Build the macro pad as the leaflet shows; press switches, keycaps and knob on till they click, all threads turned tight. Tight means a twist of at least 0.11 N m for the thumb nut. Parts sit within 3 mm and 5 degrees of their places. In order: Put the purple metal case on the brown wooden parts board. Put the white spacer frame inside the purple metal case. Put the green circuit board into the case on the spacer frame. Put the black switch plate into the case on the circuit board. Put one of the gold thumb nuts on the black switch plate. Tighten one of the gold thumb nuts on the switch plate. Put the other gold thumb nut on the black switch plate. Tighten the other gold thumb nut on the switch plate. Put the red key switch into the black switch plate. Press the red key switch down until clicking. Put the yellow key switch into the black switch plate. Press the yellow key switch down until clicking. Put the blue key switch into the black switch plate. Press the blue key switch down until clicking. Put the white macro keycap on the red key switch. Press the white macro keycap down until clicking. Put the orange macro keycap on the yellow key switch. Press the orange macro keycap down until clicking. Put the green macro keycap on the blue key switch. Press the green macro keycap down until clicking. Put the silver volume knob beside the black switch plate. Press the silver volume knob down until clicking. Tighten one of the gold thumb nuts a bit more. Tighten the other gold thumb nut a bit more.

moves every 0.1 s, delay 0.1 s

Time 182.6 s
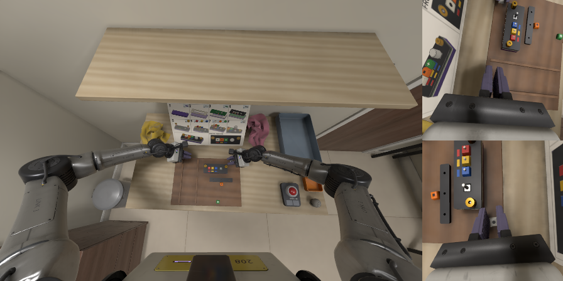C569 R532705294435575495492500600017e617624257 L476687298567574497496500400007e385610263 E500569

R500484500500500500493
R499476500
R495471499500501500500
R481475495500502500500
R466484490500503500500
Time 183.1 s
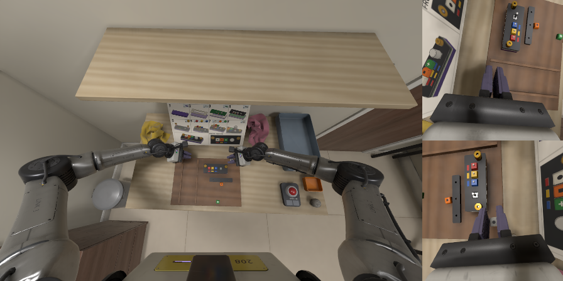C569 R530694294435576496493500600017e621619258 L476687298567574497496500400007e385610263 E500569

R454495486500505500500
R450501485500506500500
R453504485500505500500e471521505
R459504487500504500500e473521501
R470503491500504500500e479518498
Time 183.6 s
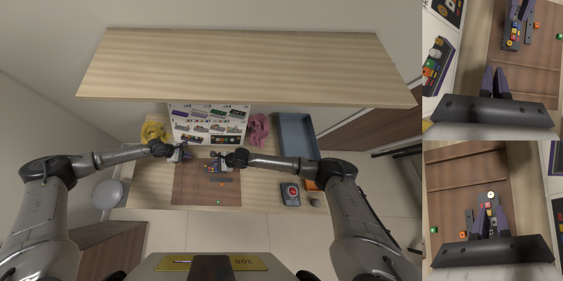C569 R507693287435576501501500600017e610625263 L476687298567574497496500400007e385610263 E500569

R480502494
R491501497
R497500499
hold
hold
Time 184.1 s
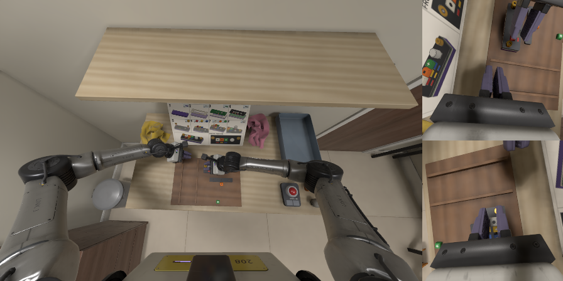C569 R499693284435576503504500600017e603630262 L476687298567574497496500400007e385610263 E500569

R501505500
R501509500
R500509500
R500506500
R500504500
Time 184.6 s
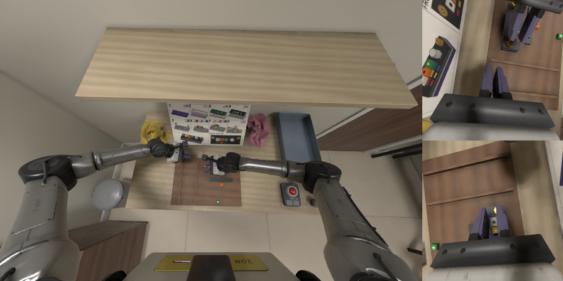C569 R499696284435576503504500600017e603631262 L476687298567574497496500400007e385610263 E500569

R500503500
R500502500
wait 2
R500501500500501500510
R500501500500501500507
R500501500500500500500
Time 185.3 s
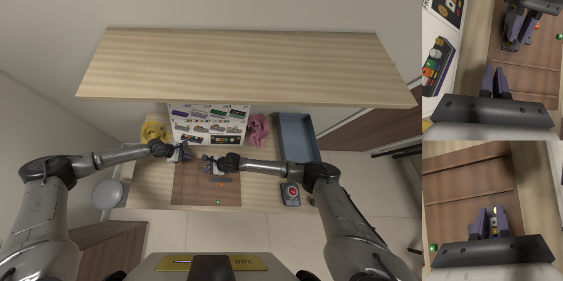C569 R499697285435576503504500600017e602632261 L476687298567574497496500400007e385610263 E500569

hold
R500500500
hold
R500498500
R500495500
R500493500
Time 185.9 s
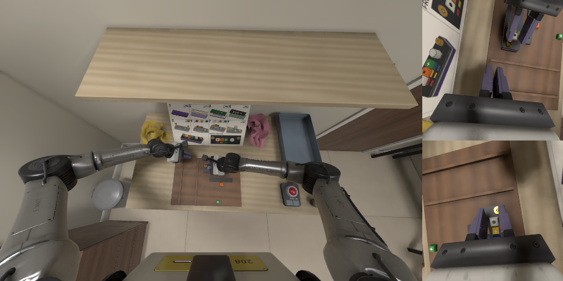C569 R499697284435576503504500600024e602632261 L476687298567574497496500400007e385610263 E500569

R500493500
R500495500
R500497500
hold
hold
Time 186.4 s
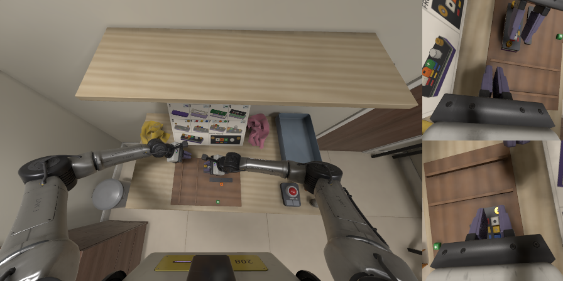C569 R499694284435576503504500600024e603631262 L476687298567574497496500400007e385610263 E500569

R500501500500500500484
hold
R500500500
hold
hold
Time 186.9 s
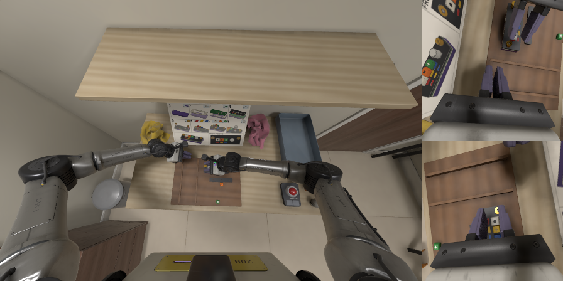C569 R499694284434575503504500600022e603631262 L476687298567574497496500400007e385610263 E500569

hold
hold
hold
R500502500
R500505500
R500507500
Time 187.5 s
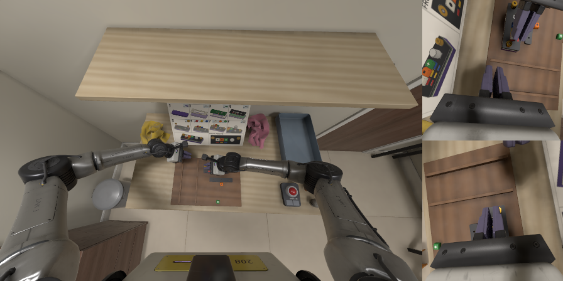C569 R499695284435576503504500600006e603631262 L476687298567574497496500400007e385610263 E500569

R500509500
R501512499
R501515499
R501516500
hold
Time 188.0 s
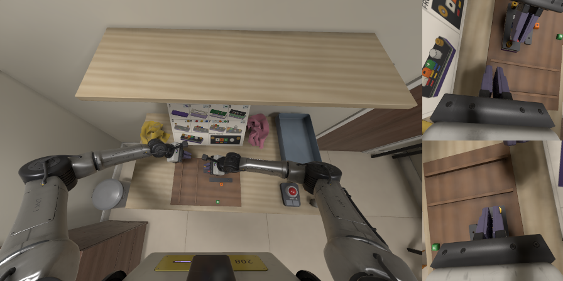C569 R499695284433575503504500600006e603632261 L476688298567574497496500400007e385610263 E500569

hold
R500510500
R500503500
R500497500
R501491500
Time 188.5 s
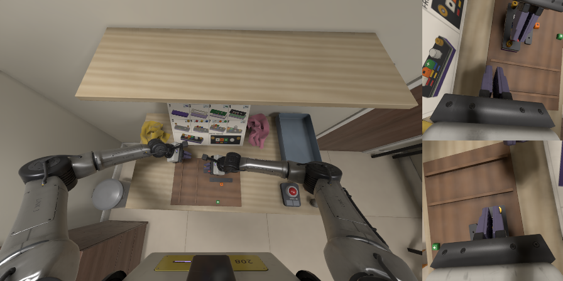C569 R499695284434575503504500600006e603631261 L476687298567574497496500400007e385610263 E500569

R504487500e507492503
R511489500 L501500500500501501531
R524493499 L505501496501504502500
R537496498 L510502492503508503500
R547498498 L517503486505513504500
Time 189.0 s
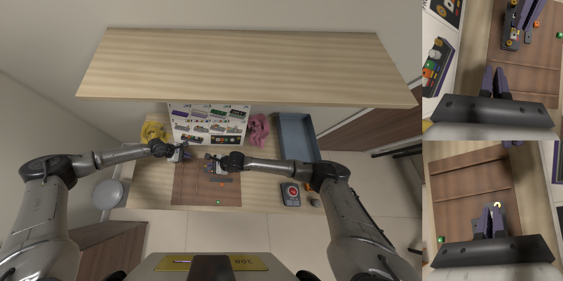C569 R504690284435576503504500600006e609628261 L476687297566575496493501400007e386610264 E500569

R552498499 L521503481506519506500
R554498498500500501500e537471488 L526504476508524508500e525497523
R554497498e535470487 L531505473509528510500
R554497499 L533505471510530511500
R552498498 L533505471510530511500
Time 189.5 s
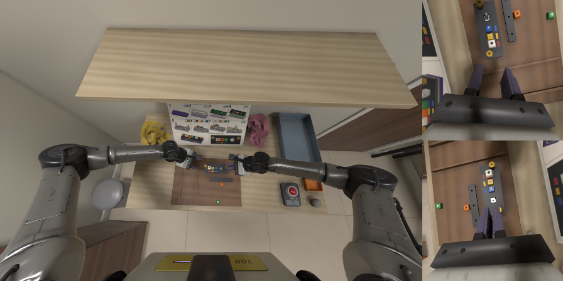C569 R532689283434575503505499600006e628615254 L489689286552584484457510410038e397610274 E500569

R548498497 L532505470510530510500
R543498499500499501500 L532505471510530510500
R532499499 L532504472510530511500
R521500499 L532504473510530511500
R510500500 L529504476509527510500
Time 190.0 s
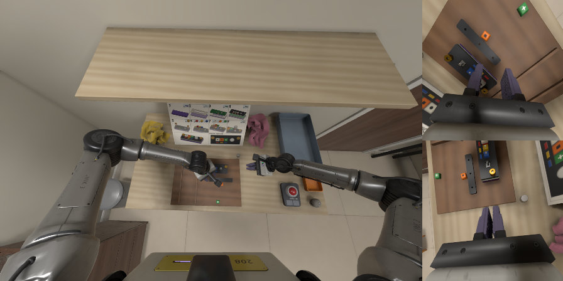C569 R556688282433574503504500600006e641605243 L506692271524595480414511450038e422611285 E500569

L525504479507524508500
R500500500 L520506483506520507500
L517509486505516506500
L511513491503510503500
L505515495502505501500
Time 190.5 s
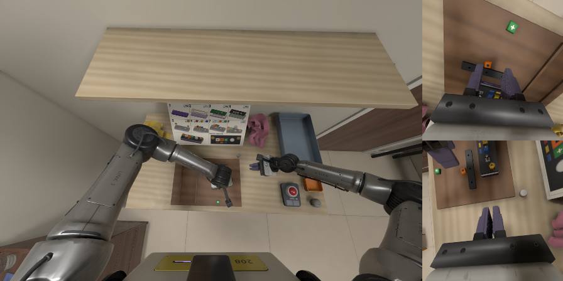C569 R559688282433574503504500600006e642604241 L519695260502599488400501491038e449612288 E500569

L501510499
L500503500
hold
L500500500
L500501500500499500493
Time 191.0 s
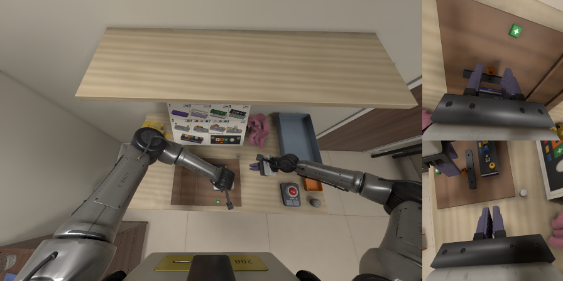C569 R558688282433574503504500600006e642604241 L520699259501599490400500495038e452614287 E500569

L500507500500498500500
L501512500500497500500
L501515500500497500500
L500514501500497500500
L500511500500498500495
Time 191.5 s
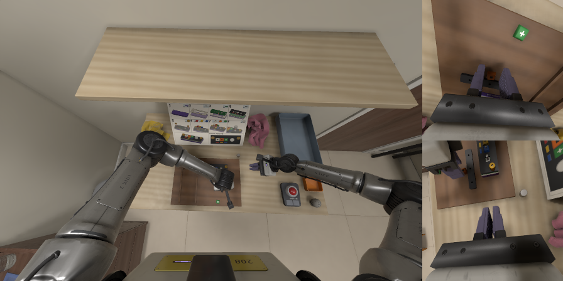C569 R558688282433574503504500600006e642604241 L520704259501599490400500491031e452617285 E500569

L500508500
L500505500500500500493
L500502500
L500500500500500500493
hold
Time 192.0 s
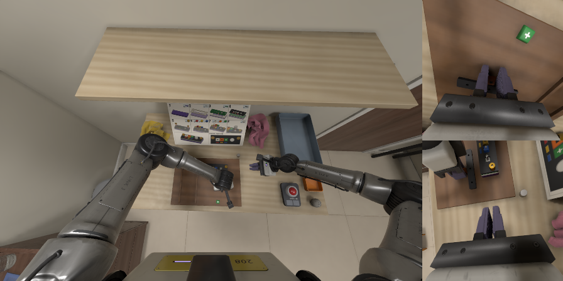C569 R558688282433574503504500600006e642604241 L520707259501599490401500490018e453619284 E500569

hold
L500499500
L500493500500500500493
L500485500e500489507
L500477501500499500500
L499473503500497500500
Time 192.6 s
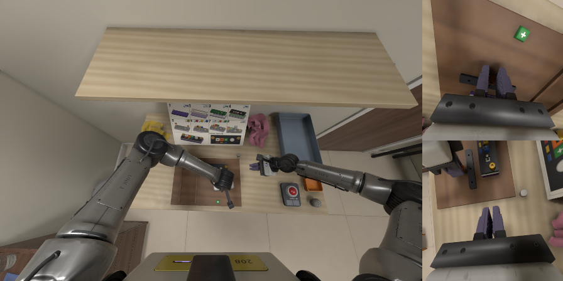C569 R558688282433574503504500600006e642604241 L520703259501599490401500490017e453617285 E500569

L498476506500491500500
L497483509499485500500
L496490510499482500500
L496496511500482500500
L496500511500481500500
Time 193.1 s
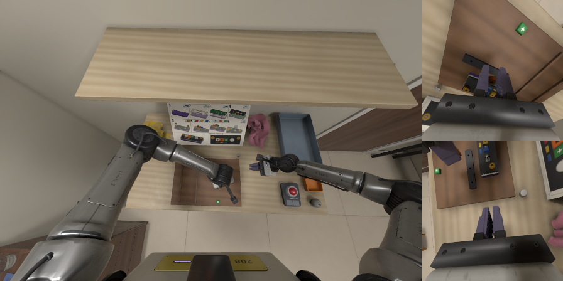C569 R558688282433574503504500600006e642604241 L519693263504599490405500467017e447612288 E500569

L496501513500478500500
L494502516500474500500
L493502518501470500500
L493503519501468500500
L493503520500468500500
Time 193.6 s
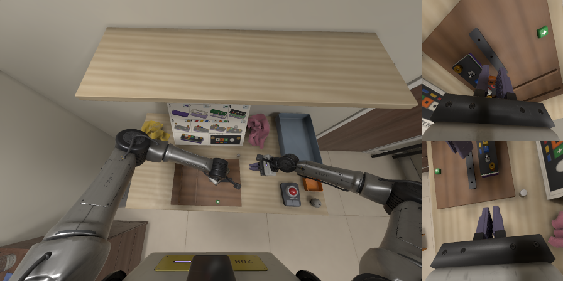C569 R558688282433574503504500600006e642604241 L516694271508599493431500428017e439615286 E500569

L493503520500467500500
L493502519500468500500
L493502517500472500500
L495502514500476500500
L496502510501483500500
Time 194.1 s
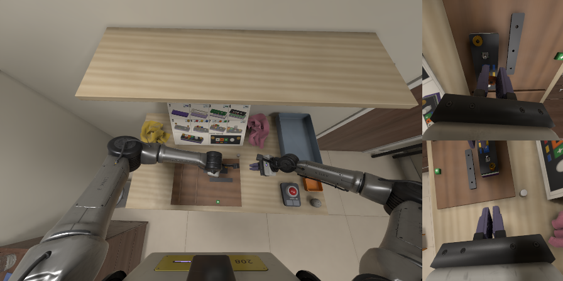C569 R558688282433574503504500600006e642604241 L512695281511599498481500402017e432620282 E500569

L497501507501488500500
L499500504500494500500
hold
hold
hold
L499505500
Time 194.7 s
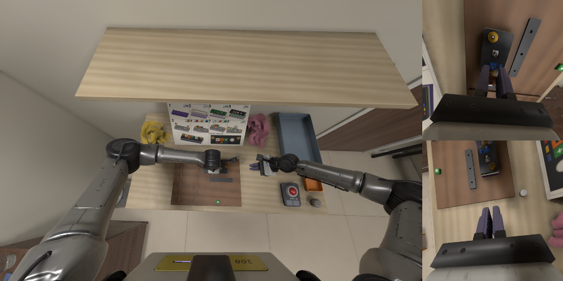C569 R558688282433574503504500600006e642604241 L512696284511599500496500400017e430621281 E500569

L499509500
L500509499
L500506500
L500504501
L500503500
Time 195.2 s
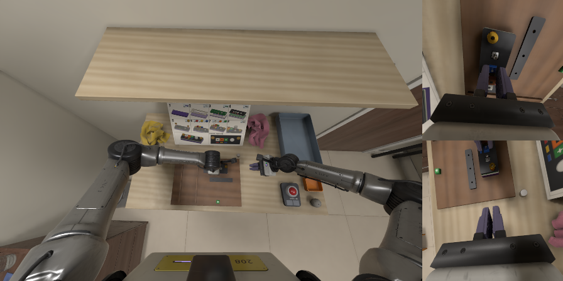C569 R558688282433574503504500600006e642604241 L511699284511599500496500400017e431623280 E500569

hold
hold
L500501500500500500510
L500501500500500500507
hold
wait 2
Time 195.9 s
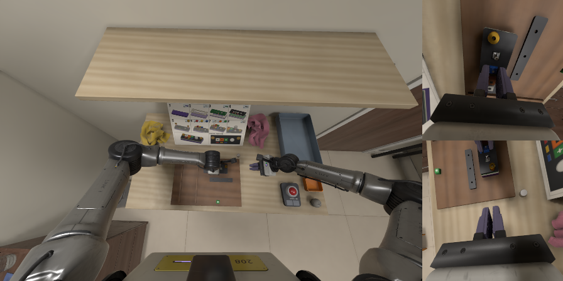C569 R558688282433574503504500600006e642604241 L511700284510599500496500400021e431623280 E500569

hold
hold
L501497500
L502494499
L502492500
L502493500
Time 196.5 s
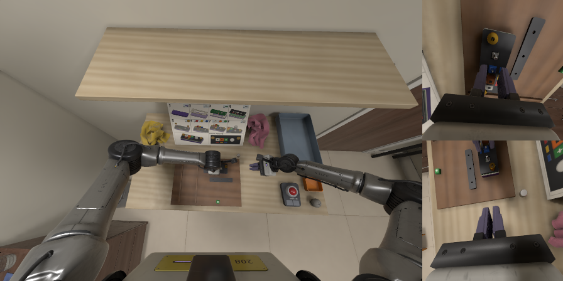C569 R558688282433574503504500600006e642604241 L512698284511599500496500400024e431623280 E500569

Le501495503
L500499500
hold
L500500500500500500484
hold
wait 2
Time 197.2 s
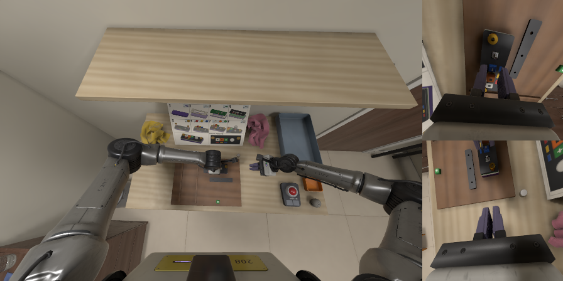C569 R558688282433574503504500600006e642604241 L512697284511599500496500400024e431621281 E500569

hold
hold
hold
hold
L500501500
L500503500
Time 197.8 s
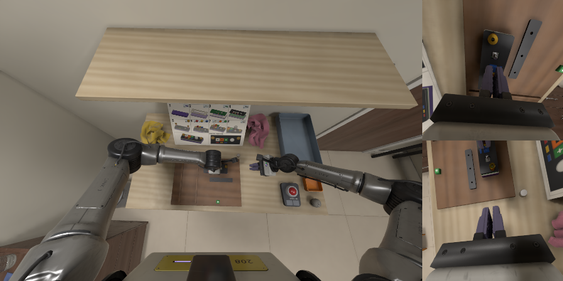C569 R558688282433574503504500600006e642604241 L512697284511599500496500400006e431621281 E500569

L500506500
L500508500
L500510499
L499513499
L499516499
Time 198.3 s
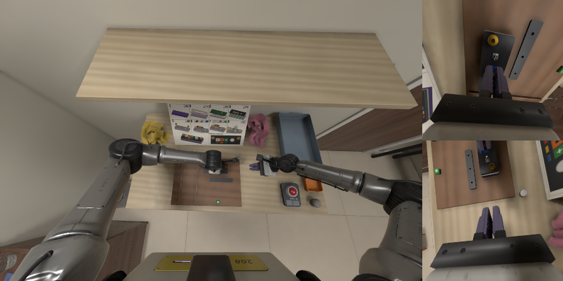C569 R558688282433574503504499600006e642605241 L513698284510599500496500400006e432622281 E500569

hold
hold
L500509500
L500503500
L500496500
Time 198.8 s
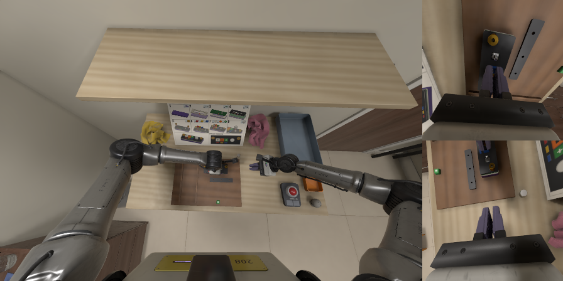C569 R558688282433574503504500600006e642605241 L512698284509600500496500400006e432622281 E500569

L500490499500500498532
L500488496500500498500
L501491490500501496500
L503497478499502492500
L505502466498502488500
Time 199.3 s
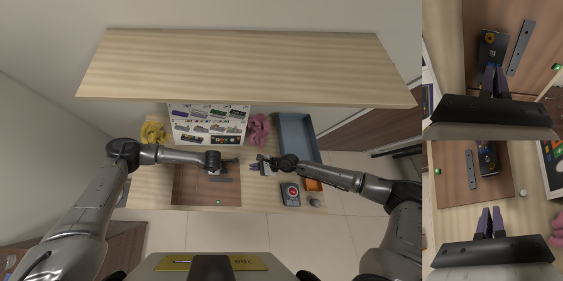C569 R558688282433574503504499600006e642604241 L512694282513599500495500400006e430621281 E500569

L506504456498503485500
L506504452499503483500
L506505450499503482500
L506505450498503482500e481521472
L506504454498503484500e484518473
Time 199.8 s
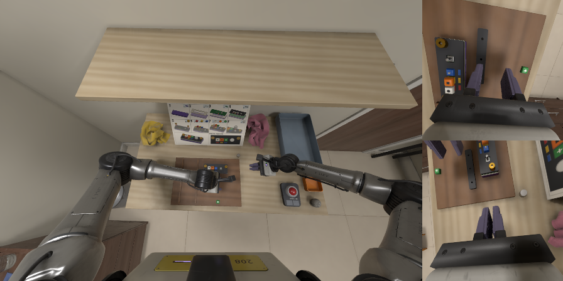C569 R558688282433574503504500600006e642604241 L515696259539592496490499401038e419631270 E500569

L505503461499503486500e487516474
L504502470499502489500
L502502480499501493500
L502501490500501496500
hold
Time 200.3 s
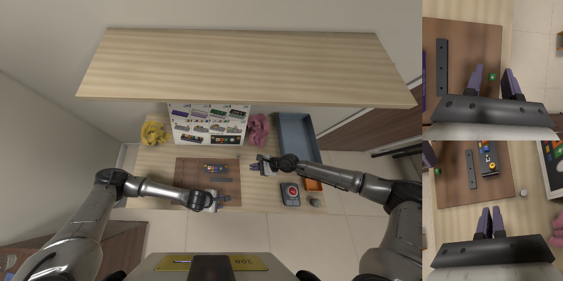C569 R558688282433574503504500600006e642604242 L517697240559580491486500401038e413638258 E500569

hold
hold
hold
L500507500500500500493
L500513500
L500515500
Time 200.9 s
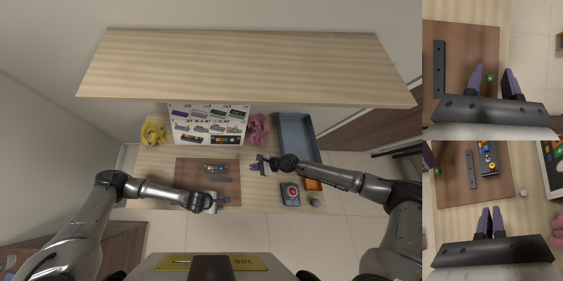C569 R558688282433574503504500600006e642604241 L518698240560580491485500401038e412639257 E500569

L500514500500501500493
L500511500500501500495
L500508499
L500505499
hold
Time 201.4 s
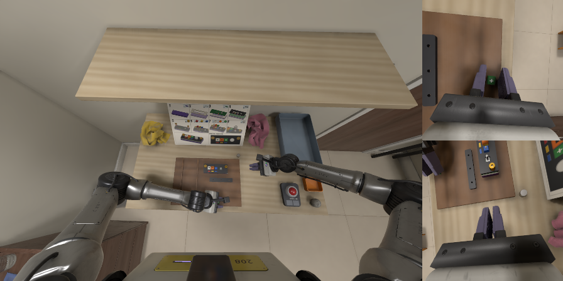C569 R558688282433574503504500600006e642604241 L518705240560580491484500401026e414641255 E500569

hold
L500500501500499501493
hold
L501500500500500500493
hold
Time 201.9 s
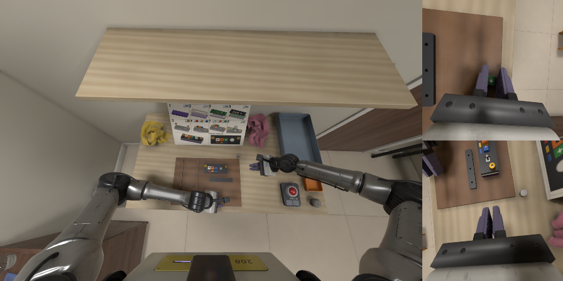C569 R558688282433574503504500600006e642604241 L518705240559580491485500401019e414641255 E500569

L500500500
hold
L499496500500500500493
L500489500
L500481501e497493508
L500474503
